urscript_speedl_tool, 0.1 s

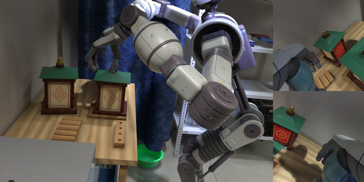R -121 349 1513, 0 100 0, -100 0 -2, 52, tips 21 22 153, 30 94 155, 6 94 154. L -105 325 1096, 0 100 2, 97 1 -24, 60, tips 21 -18 153, 34 -98 154, 9 -99 154. Base. Camera 1410, 4 35 93, 100 -10 0

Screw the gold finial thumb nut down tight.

speedl(in_tool([0.000, 0.000, 0.000, 0.00, 0.00, 0.00]), a=5) # right
rq_move(143) # right
set_thumb([0.000, 0.000, 0.000]) # right
set_index([0.000, 0.000, 0.000]) # right
set_middle([0.000, 0.000, 0.000]) # right
speedl(in_tool([-0.099, -0.003, 0.039, 0.03, 0.01, -0.69]), a=5) # left
rq_move(126) # left
set_thumb([0.000, 0.000, 0.000]) # left
set_index([0.000, 0.000, 0.000]) # left
set_middle([0.000, 0.000, 0.000]) # left
set_base([0.000, 0.000, 0.00])
